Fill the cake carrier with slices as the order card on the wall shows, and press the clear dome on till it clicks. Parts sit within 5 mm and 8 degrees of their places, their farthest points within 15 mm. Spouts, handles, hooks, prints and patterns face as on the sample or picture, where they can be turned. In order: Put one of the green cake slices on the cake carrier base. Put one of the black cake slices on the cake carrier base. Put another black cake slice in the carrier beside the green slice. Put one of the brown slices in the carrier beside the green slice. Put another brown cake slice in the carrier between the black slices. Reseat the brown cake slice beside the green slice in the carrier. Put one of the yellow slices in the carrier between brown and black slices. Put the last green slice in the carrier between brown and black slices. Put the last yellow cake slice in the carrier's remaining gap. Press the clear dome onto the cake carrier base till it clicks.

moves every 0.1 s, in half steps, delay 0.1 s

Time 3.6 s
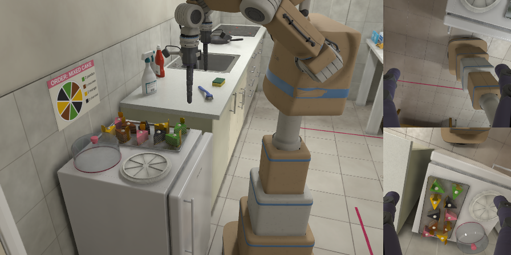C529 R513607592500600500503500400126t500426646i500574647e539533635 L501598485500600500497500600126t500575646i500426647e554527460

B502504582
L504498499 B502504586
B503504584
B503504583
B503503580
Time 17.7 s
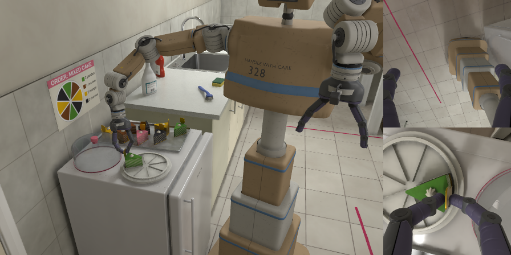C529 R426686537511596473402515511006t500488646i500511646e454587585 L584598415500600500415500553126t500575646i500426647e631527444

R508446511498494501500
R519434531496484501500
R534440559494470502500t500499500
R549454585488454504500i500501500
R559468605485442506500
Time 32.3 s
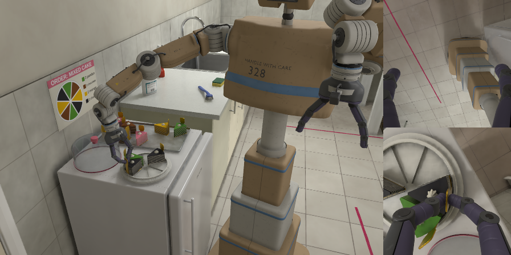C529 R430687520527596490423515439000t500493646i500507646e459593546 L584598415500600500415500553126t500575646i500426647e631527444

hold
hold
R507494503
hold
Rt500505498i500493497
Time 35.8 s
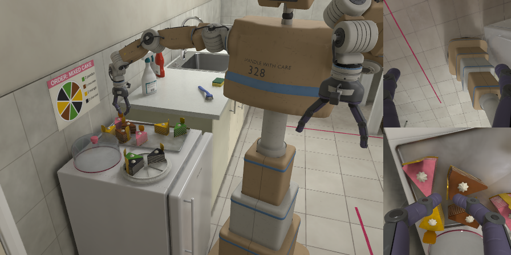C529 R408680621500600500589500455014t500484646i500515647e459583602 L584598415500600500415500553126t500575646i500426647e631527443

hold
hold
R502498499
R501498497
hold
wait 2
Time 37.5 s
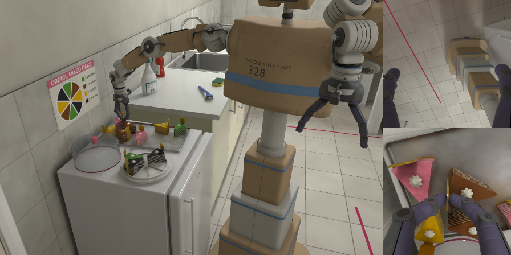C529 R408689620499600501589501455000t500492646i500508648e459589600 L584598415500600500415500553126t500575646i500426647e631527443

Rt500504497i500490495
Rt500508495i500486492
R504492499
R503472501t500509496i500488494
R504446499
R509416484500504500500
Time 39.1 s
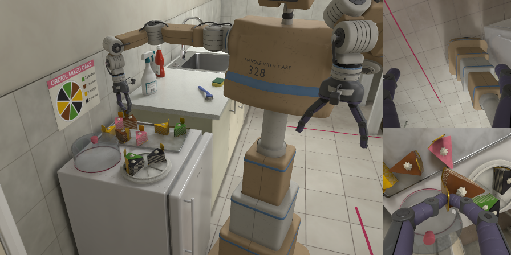C529 R425660574514598487572481433000t500493645i500507646e460575606 L584598415500600500415500553126t500575646i500426647e631527443

R547536382494522495500
R537542413496518498500
R526544443497512499500
R514528475
R509512492
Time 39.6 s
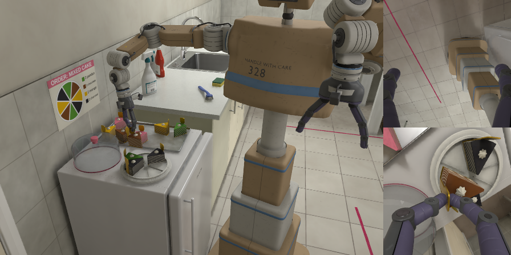C529 R433669553515597482561477425000t500493645i500507646e457577600 L584598415500600500415500553126t500575646i500426647e631527443

hold
hold
R502510499500500500500
R503528498503500501500
R503550498
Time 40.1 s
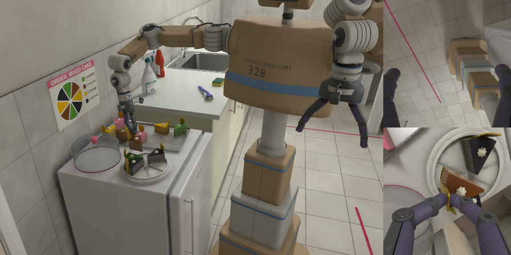C529 R433672552515597482561477424000t500493645i500507646e457577599 L584598415500600500415500553126t500575646i500426647e631527443

R503560498
R504550502
R504530502
R504516502
R504510502
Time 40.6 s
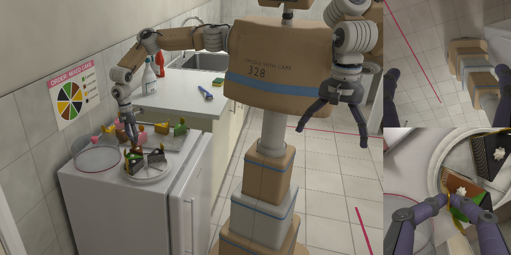C529 R433685551515597483561478424000t500493645i500507646e455582593 L584598415500600500415500553126t500575646i500426647e631527443

R503504501
R503502501
hold
hold
R503496501t500505498i500490496
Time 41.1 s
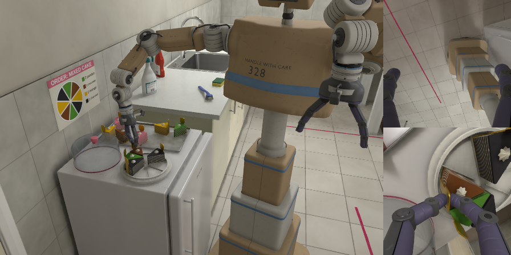C529 R434687551515597483561478424000t500493645i500507647e455582593 L584598415500600500415500553126t500575646i500426647e631527443

R503492501t500502500i500496499
R503476501t500499500i500501500
R501458504t500497500i500503500
R496440522500494507500t500495499i500505499
R489434547500488514500t500492500i500507499
R479444578499480523500t500495501
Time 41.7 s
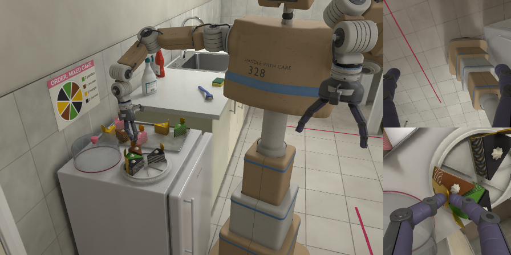C529 R432678554512598484564480426005t500489645i500511647e458578601 L584598415500600500415500553126t500575646i500426647e631526443

R470464601499474530500t500497501i500503500
R465482614501470533500e549486578
R465496614502468535500e549494571
R467514610504466534500
R470526601506468533500
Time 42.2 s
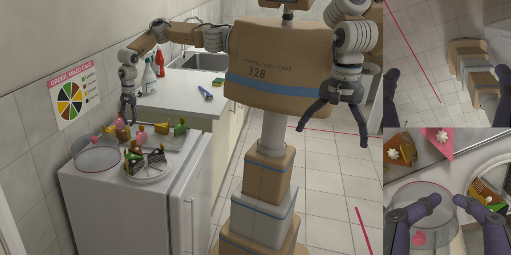C529 R423673580489598484583500444014t500484646i500515646e470574620 L584598415500600500415500553126t500575646i500426647e631527444

R480534573505478525500
R488534545503486515500
R496522519502494506500
hold
hold
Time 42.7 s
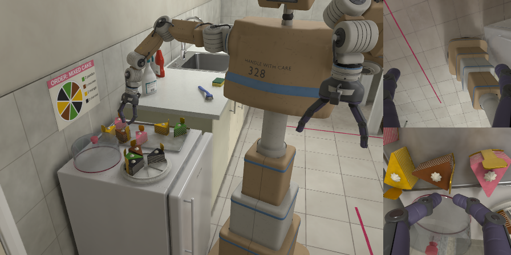C529 R418680594478596484589514457014t500484646i500515646e471574622 L584598415500600500415500553126t500575646i500426647e631527444

hold
R503508498
R503522498
R502532496
R502532499499502503500t500505500i500496500
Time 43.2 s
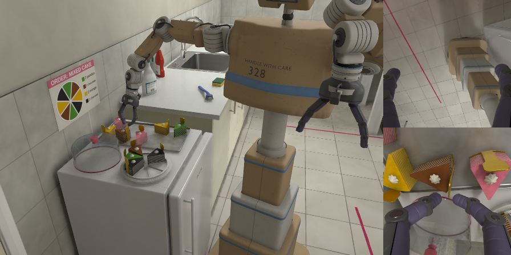C529 R418684594477596484589514457014t500484646i500515646e469575619 L584598415500600500415500553126t500575646i500426647e631527444

R503524501
R506516501t500505500i500495500
Rt500505500i500495500
Rt500505500i500495500
Rt500505500i500495500
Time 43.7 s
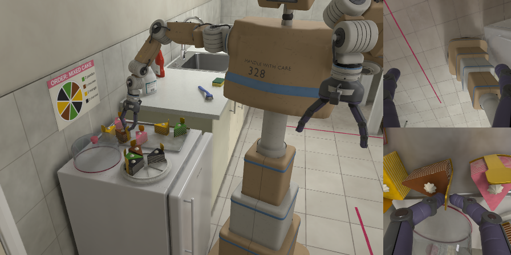C529 R418689594476596484589515456003t500491646i500510646e467576617 L584598415500600500415500553126t500575646i500426647e631527444

Rt500501499i500498499
Rt500504498i500494497
Rt500507496i500489495
R503494501t500509496i500487494
R503476501i500488494
R507452495t500509496
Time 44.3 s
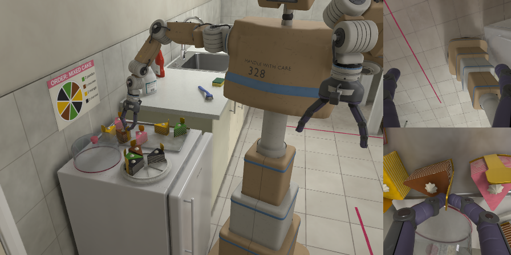C529 R418688593476596484589515456000t500493646i500508646e468576618 L584598415500600500415500553126t500575646i500426647e631527444

R516426477500504500500
R528408456500508500500
R541410433500510500500
R550424414502512499500
R557442400501516497500
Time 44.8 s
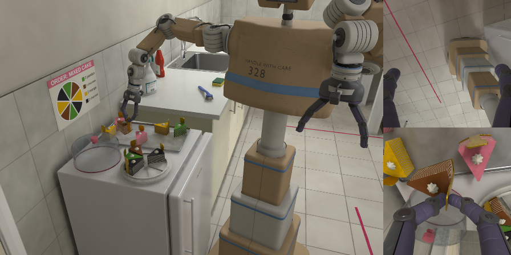C529 R424670583475596486586515451000t500494646i500507646e474571625 L584598415500600500415500553126t500575646i500426647e631527444

R560458397499518498500
R564470389500518500500
R566480388500518500500
R564490389499518498500
R566496388499518498500
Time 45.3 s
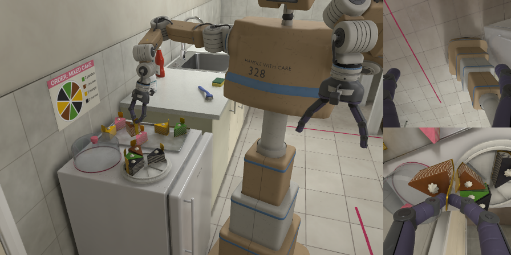C529 R439662556473596490578515439000t500494646i500508646e462574610 L584598415500600500415500553126t500575646i500426647e631527444

R566502391500518500500e438526358
R566508391500518500500e449516343
R564518392500518500500e464500333
R563532398501518497500e488492328
R555548411500516500500e501492344
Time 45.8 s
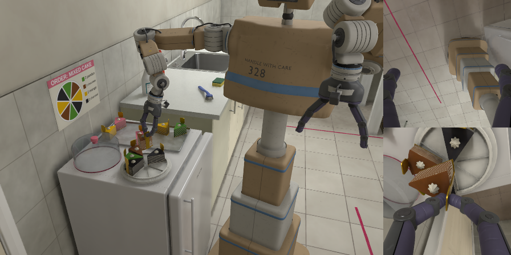C529 R454664531473596493569514429000t500494646i500507646e452578579 L584598415500600500415500552126t500575646i500426647e631527444

R542560431500512500500e516510377
R527562462e515522426
R512552486e510528469
R504530502
hold
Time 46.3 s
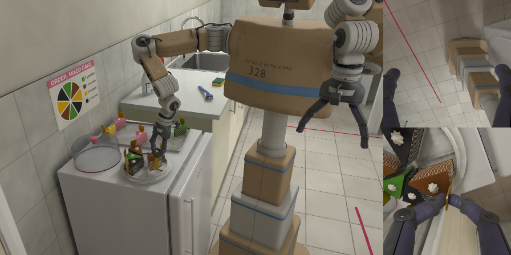C529 R462679516472596496562515423000t500494646i500508646e454580553 L584598415500600500415500553126t500575646i500426647e631527444

hold
hold
R503514498502502503500
R503530498505504507500
R503528501503504505500
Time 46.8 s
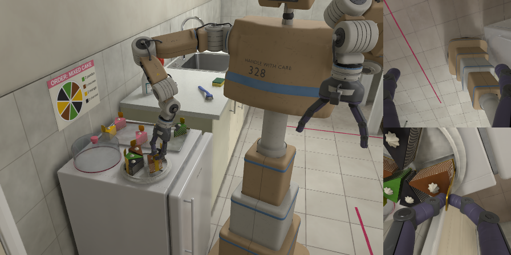C529 R462683516471596497562516423000t500494646i500508646e456584550 L584598415500600500415500553126t500575646i500426647e631526444

R503516501
R501508502
hold
hold
R503498501
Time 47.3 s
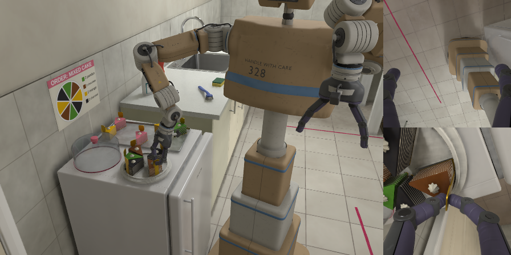C529 R462687516470595498560518422000t500494646i500508646e456586549 L584598415500600500415500553126t500575646i500426647e631526444

hold
hold
Rt500506497i500491496
Rt500502499i500497499
R504496502t500499500i500501500
Rt500497500i500503500
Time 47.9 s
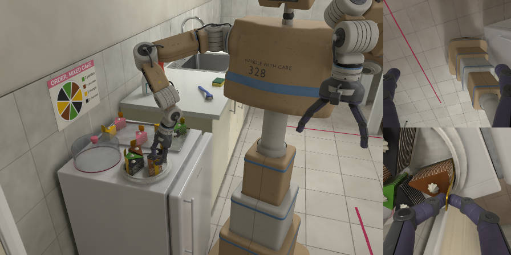C529 R462687516470595498560518422000t500493646i500508646e456586549 L584598415500600500415500553126t500575646i500426647e631526444

R501496502
hold
R501494502t500494500i500505500
R503486501
R503476501
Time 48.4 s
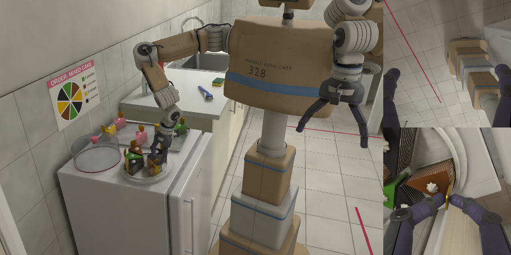C529 R462686516470595498560518422008t500487646i500512646e456585549 L584598415500600500415500553126t500575646i500426647e631526444

R503460501501500502500t500498500i500502501
R501448504
R491454516499500496500
R477466530498500490500
R454480556496500483500
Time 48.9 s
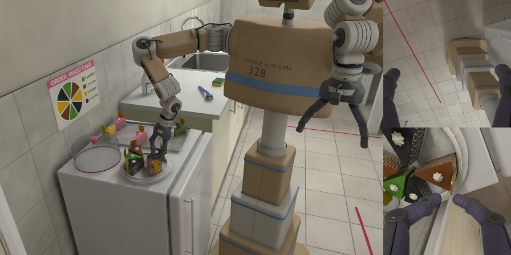C529 R461677518472596498561516422014t500484646i500515647e453579556 L584598415500600500415500553126t500575646i500426647e631526444

R437490581494500477500
R427496595493500473500
R422498598493498473500
R423496595493498473500
R427496592493496473500
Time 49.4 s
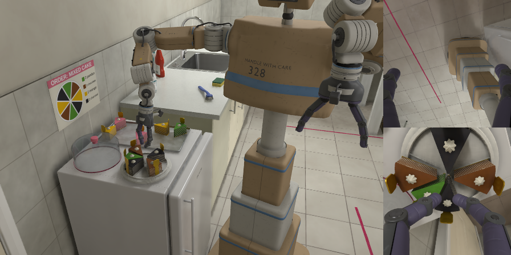C529 R446675536490599494562501422014t500484646i500515647e453577586 L584598415500600500415500553126t500575646i500426647e631526444

R444496573494496480500
R462496551496498488500
R482496527498498494500
hold
hold
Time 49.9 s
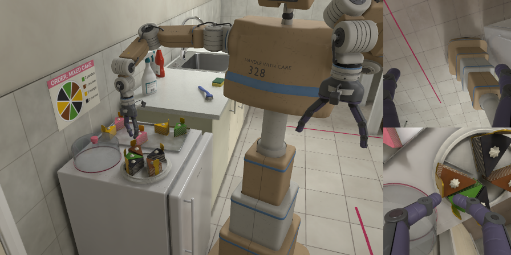C529 R433675552506599489563488423014t500484646i500515647e456577597 L584598415500600500415500553126t500575646i500426647e631527443

hold
R501510502
R499522503503500501500
R501530504
R502532503t500505500i500494500
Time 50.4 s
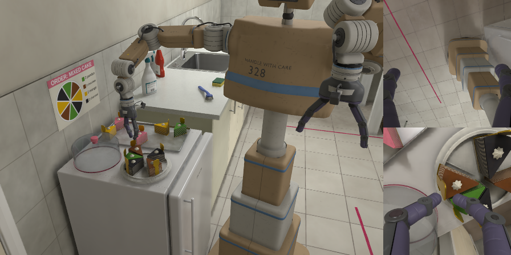C529 R433678552507599490563488424014t500484646i500515647e455578595 L584598415500600500415500553126t500575646i500426647e631527443

R502526503
R503516501t500505500i500494500
Rt500505500i500494500
Rt500505500i500494500
Rt500505500
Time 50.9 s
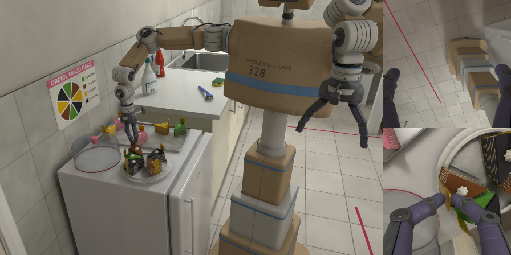C529 R432684553507599491563489424001t500491646i500508647e455579593 L584598415500600500415500553126t500575646i500426647e631527443

Rt500502498i500495497
Rt500505497i500490494
Rt500508495i500486492
Ri500487494
R504488499498502497500
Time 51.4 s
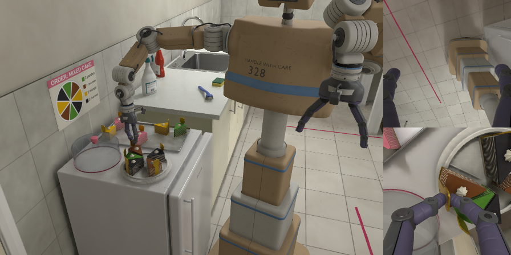C529 R432684553506599491563489424000t500492646i500506646e455579593 L584598415500600500415500553126t500575646i500426647e631527443

R506478498493502493500
R505476497486502488500
R505482497484500487500
R503490498489500491500
hold
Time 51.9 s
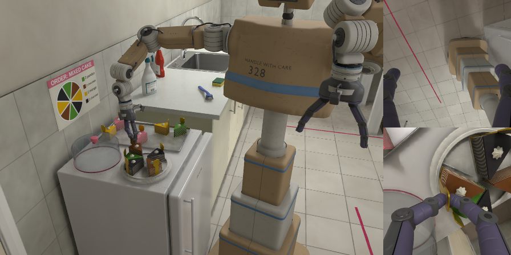C529 R433681552513598483561479424000t500492645i500506646e456579595 L584598415500600500415500553126t500575646i500426647e631527443

hold
hold
hold
R504496502
R505496504
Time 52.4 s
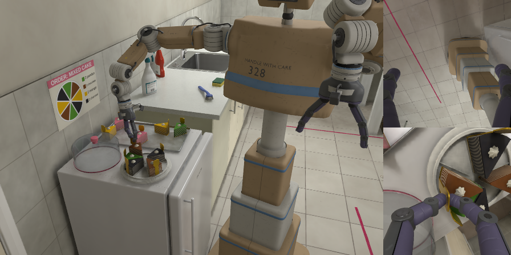C529 R433680551515597481561476425000t500492645i500506646e456579595 L584598415500600500415500553126t500575646i500426647e631527443

hold
hold
hold
R504516499499500498500
R503534498
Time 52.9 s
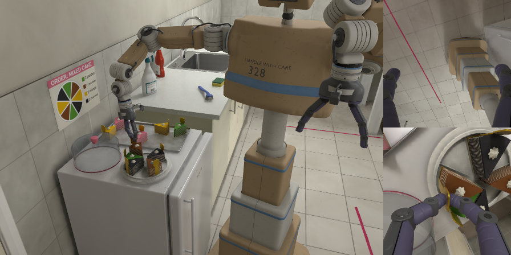C529 R433681552515597481561476425000t500492645i500506646e455579595 L584598415500600500415500553126t500575646i500426647e631527443

R503532498499500498500e493508473
R503516498
R503504501
R504502502
hold
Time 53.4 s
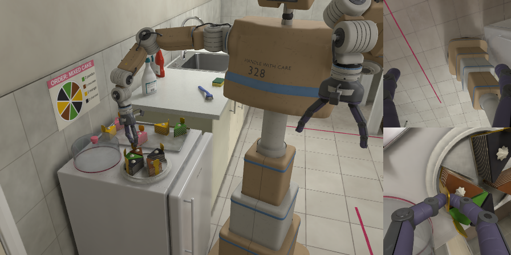C529 R434687551516597480561474425000t500493645i500506646e455581592 L584598415500600500415500553126t500575646i500426647e631527444

hold
hold
Rt500503499i500493497
R504494502t500499500i500499500
R504486502t500498500i500502500
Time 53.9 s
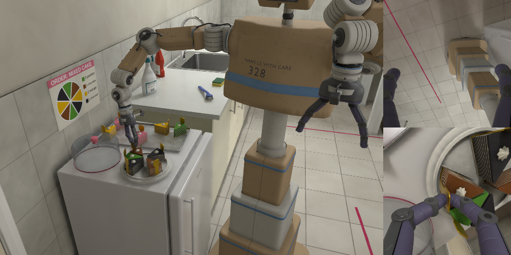C529 R433687551516597480561474425000t500493645i500507647e455581592 L584598415500600500415500553126t500575646i500426647e631527444

R503476501t500496500i500504500
R503460501t500493500i500508499
R506446501t500493501
R511450512493498505500t500496501
R515458526485494513500
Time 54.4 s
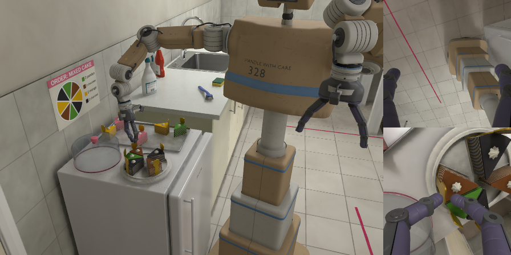C529 R434679551516597480561474425013t500484646i500514646e457578599 L584598415500600500415500553126t500575646i500426647e631527444

R515464563472488529500
R515466595460482545500
R525474617463478555500e645500655
R538480617476474556500e645500621
R548486611491470550500e631492584
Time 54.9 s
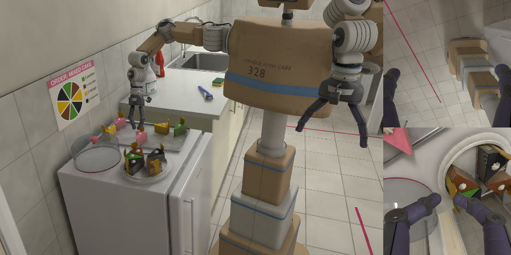C529 R437671572489589456579481441015t500484646i500516646e485576633 L584598416500600500415500553126t500575646i500426647e631527444

R553492607505466545500
R560498604515466539500
R570502600522468528500
R578506592527470515500e542446508
R584512583531470503500e509434496
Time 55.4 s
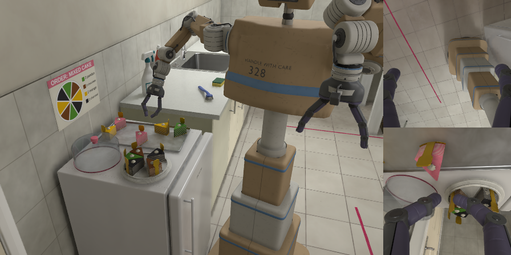C529 R451671598472586458593513466015t500484646i500516646e508567643 L584598415500600500415500553126t500575646i500426647e630527444

R579522564535476488500e466442482
R572530547537482479500e449464479
R551536531526488492500e475498493
R532534522512490506500e506520505
R516520513502494510500
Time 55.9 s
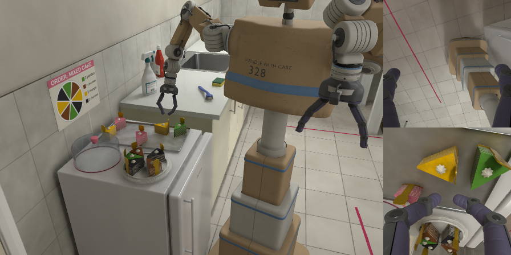C529 R468678612484596478598514487015t500484646i500516646e503561641 L584598415500600500415500553126t500575646i500426647e630527444

hold
R504498502
hold
R502500499
R502510499
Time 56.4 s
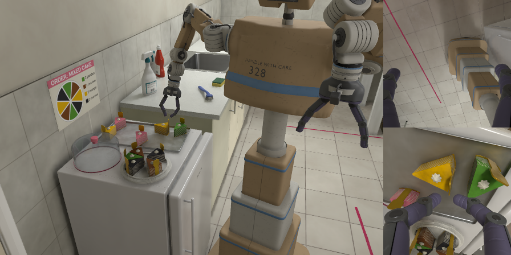C529 R469680613481596478598517489015t500484646i500516646e504562641 L584598415500600500415500553126t500575646i500426647e630527444

R502522499
R501530497
R501532497t500505500i500496501
R502526499
R503518501t500505500i500496500
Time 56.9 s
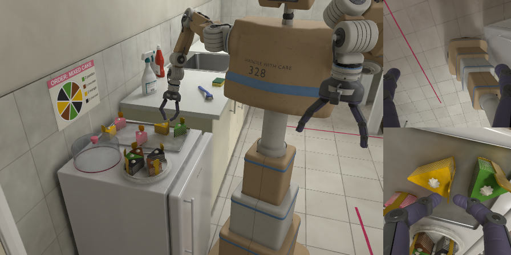C529 R469686612481596478598517489013t500485646i500515646e502568641 L584598415500600500415500553126t500575646i500426647e630527444

Rt500505500i500494500
Rt500505500i500494500
Rt500505500i500495500
Rt500501499i500498499
R503498501t500504498i500493497
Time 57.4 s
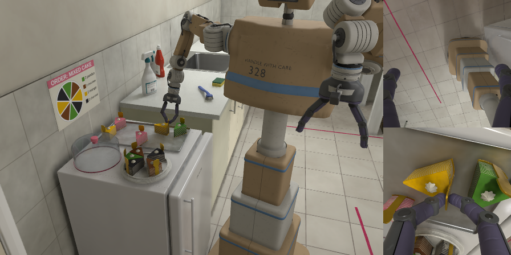C529 R469689612481596478598517489000t500492647i500509647e502570641 L584598415500600500415500553126t500575646i500426647e630527444

Rt500507496i500488494
Rt500509496i500487494
hold
R502496499
Ri500487494
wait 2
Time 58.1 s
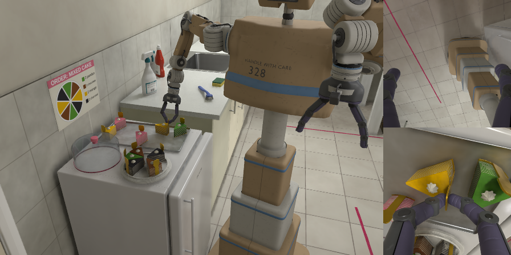C529 R469689612481596478598517489000t500493646i500508646e502570641 L584598415500600500415500553126t500575646i500426647e630527444

R502476499
R501454497500498500500
R494426487500488500500e503438493
R482406474498474501500e498424487
R465406456500456500500
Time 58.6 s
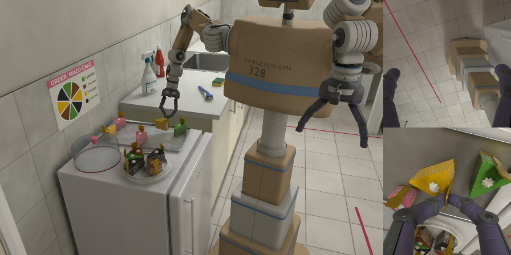C529 R467676610483596477599517497000t500493646i500507646e502559640 L584598415500600500415500553126t500575646i500426647e630527444

R451418439500440500500
R443448418500428500500
R447472406498422501500
R454490395498420501500
R463496391498418501500e413536448
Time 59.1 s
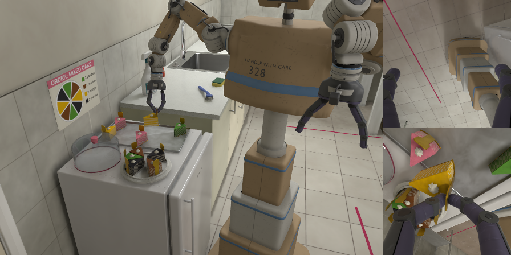C529 R454664589500596471582517555000t500493646i500507646e484553629 L584598415500600500415500553126t500575646i500426647e630527444

R471500388498418501500e415550445
R481504392498420501500e422558440
R491512396500420500500
R502520408500428500500
R501524431498444501500
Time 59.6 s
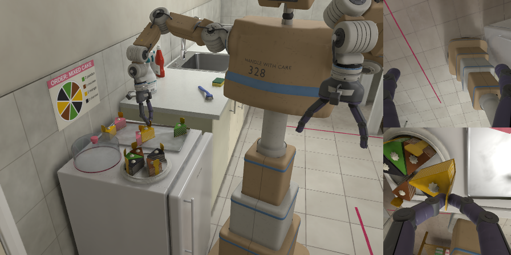C529 R450668562519596478527517595000t500493646i500507646e464567613 L584598415500600500415500553126t500575646i500426647e631527443

R499524457499464503500
R499514481501484502500
hold
hold
hold
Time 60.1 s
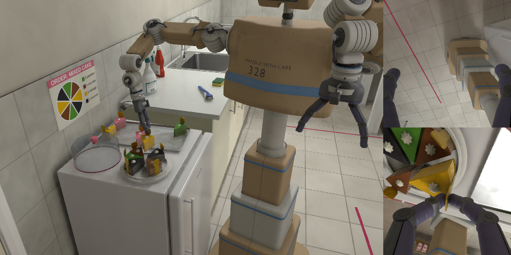C529 R449671556522596481511517598000t500493646i500507646e461574607 L584598415500600500415500553126t500575646i500426647e631527443

R506510501497500499500
R507528500496498501500
R507548503
R504556502
R504550502
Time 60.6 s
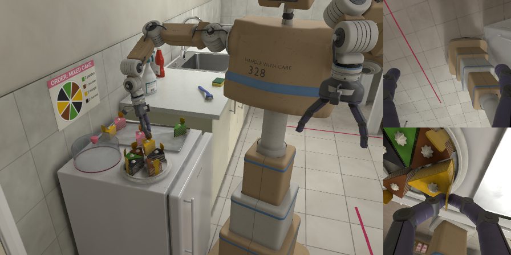C529 R450679556523595480510518598000t500493646i500507646e460576606 L584598415500600500415500553126t500575646i500426647e631527443

R503530501
R504516502
R503508501
R503504501
R503502501
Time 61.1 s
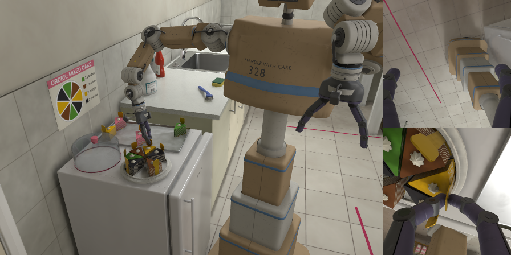C529 R450686556522595480510518598000t500493646i500507646e459581603 L584598415500600500415500553126t500575646i500426647e631527443

hold
hold
hold
Rt500504498i500494497
Rt500500499i500499500
Rt500498500i500502500
